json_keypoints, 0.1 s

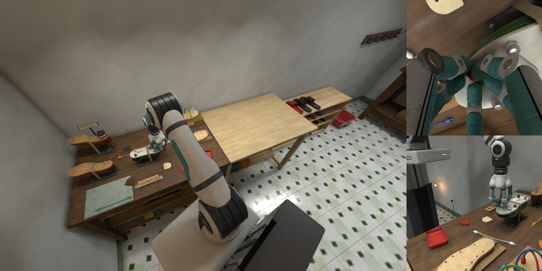R 677 -81 133, 0 0 -100, 97 -26 0, 22, tips 0 -19 146, 9 -4 142, 11 16 147, -11 16 147, -18 -5 146. Base. Camera -1 133 978, 49 -45 -75, -68 -74 0
{"arm": {"points": [676.6, -81.1, 253.1, 656.3, -75.5, 133.1, 697.0, -86.4, 133.2], "thumb": [0.0, -18.6, 146.4], "index": [9.5, -4.1, 141.6], "middle": [11.2, 15.5, 146.9], "ring": [-11.0, 15.9, 147.0], "little": [-17.6, -5.4, 146.2]}, "base": [0.0, 0.0, 0.000]}

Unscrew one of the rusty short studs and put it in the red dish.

{"arm": {"points": [675.4, -80.3, 246.3, 658.1, -66.5, 126.6, 689.9, -93.4, 126.1], "thumb": [0.0, -18.0, 146.3], "index": [34.5, -9.9, 152.6], "middle": [11.3, 15.8, 146.9], "ring": [-10.8, 15.3, 146.9], "little": [-17.9, -5.4, 146.3]}, "base": [0.1, 0.0, 0.000]}
